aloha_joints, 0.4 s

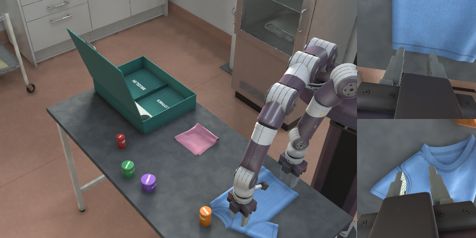R joints -3 79 10 55 -1 37 15, 562 -166 56, -1 -1 -100, -21 -98 1, 42. L joints -52 50 44 71 0 15 41, 295 -112 58, 0 0 -100, -21 -98 0, 42. Torso joints 877. Base. Camera 1388 225 1317, -58 -47 -66, -63 78 0
[-0.910, 0.877, 0.772, 1.234, -0.008, 0.257, 0.711, 0.45, -0.050, 1.375, 0.182, 0.954, -0.010, 0.641, 0.270, 0.45, 0.877, 0.000, 0.000, 0.000]

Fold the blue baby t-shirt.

[-0.914, 1.024, 0.749, 1.126, -0.009, 0.240, 0.716, 0.45, -0.050, 1.507, 0.158, 0.848, -0.010, 0.637, 0.269, 0.45, 0.877, 0.000, 0.000, 0.000]
